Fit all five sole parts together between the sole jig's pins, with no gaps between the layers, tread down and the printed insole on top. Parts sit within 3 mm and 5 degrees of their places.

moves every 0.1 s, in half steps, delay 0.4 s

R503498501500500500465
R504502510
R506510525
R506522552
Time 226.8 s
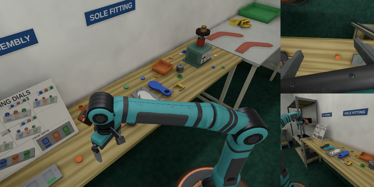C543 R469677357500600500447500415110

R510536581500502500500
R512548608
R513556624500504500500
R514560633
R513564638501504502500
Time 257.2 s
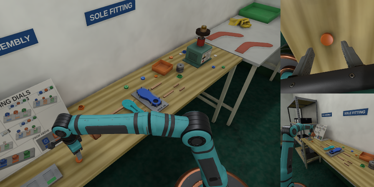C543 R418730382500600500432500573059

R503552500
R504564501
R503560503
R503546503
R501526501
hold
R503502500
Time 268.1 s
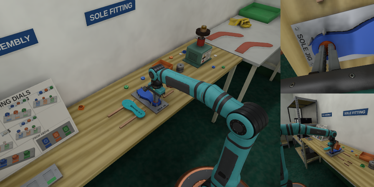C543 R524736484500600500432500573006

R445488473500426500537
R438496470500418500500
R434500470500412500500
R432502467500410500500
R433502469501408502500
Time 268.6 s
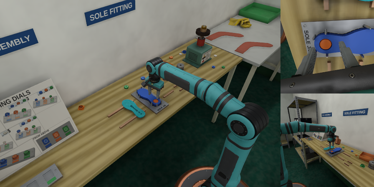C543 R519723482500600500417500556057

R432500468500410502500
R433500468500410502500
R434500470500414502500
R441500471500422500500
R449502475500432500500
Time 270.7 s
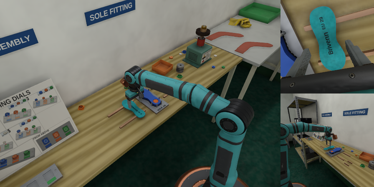C543 R490730469500600500425500434076

R501526499
hold
hold
hold
hold
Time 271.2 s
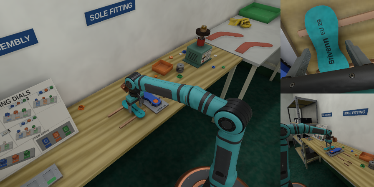C543 R490741469500600500425500434076

R501496499500500500475
hold
hold
hold
R501498499500500500497
hold
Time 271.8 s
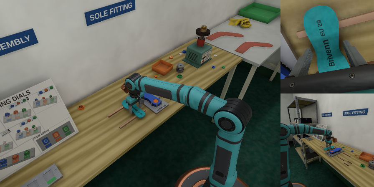C543 R490742469500600500425500434056

R501496499500500500496
R501480499500500500509
R501458499
R509426505
R521402516
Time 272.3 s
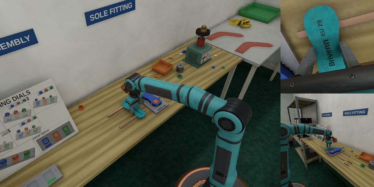C543 R490742469500600500425500434051

R546402538
R570418562
R594448584
R606476594
R605494593
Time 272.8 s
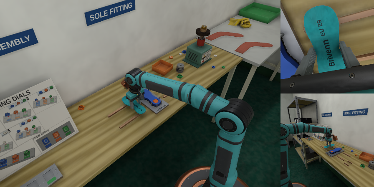C543 R492731471500600500425500434051

R594506584
R570518562
R546528538
R522524517
hold
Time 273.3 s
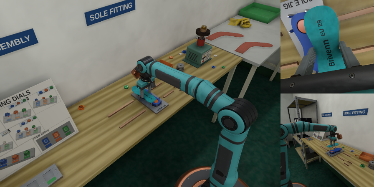C543 R509723486500600499425499434051

R503504500
hold
hold
hold
R500508497
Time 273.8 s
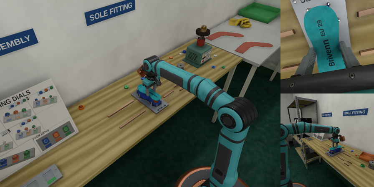C543 R516728493500600500425500434051

R501518496
R501530496
R503536497
R501534499
R501528499501498501500
R500520497
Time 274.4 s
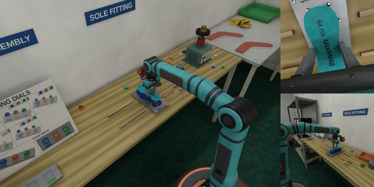C543 R516729493500600500425500434051

R500512497
hold
R501500499500500500512
hold
hold
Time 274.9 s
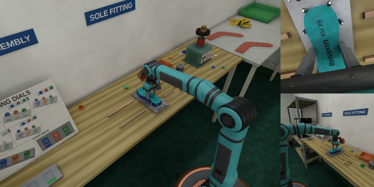C543 R516736493500600500426500433051

R500498497
hold
R500498497
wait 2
R501482499
R501466499
R503436494
R507412490
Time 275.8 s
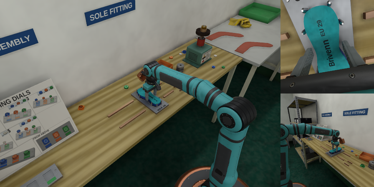C543 R516736493500600500426500433063

R513392479
R522380469
R529384459
R534394453
R529418459
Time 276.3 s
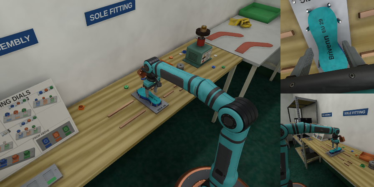C543 R517727492500600500426500433063

R524442468
R513466479
R508482488
hold
hold
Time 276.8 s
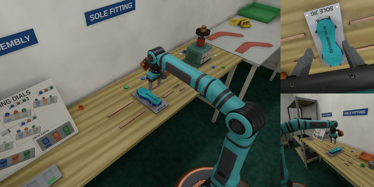C543 R522708486500600500426500433063

hold
hold
hold
hold
hold
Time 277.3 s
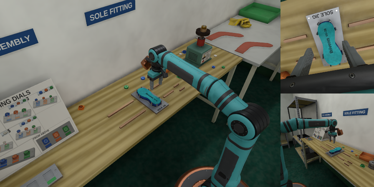C543 R523705484500600500426500433063

hold
hold
hold
hold
hold
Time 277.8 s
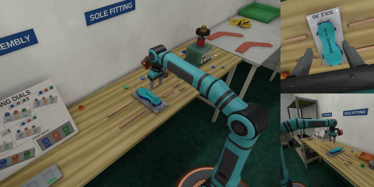C543 R523705484500600500426500433063

done
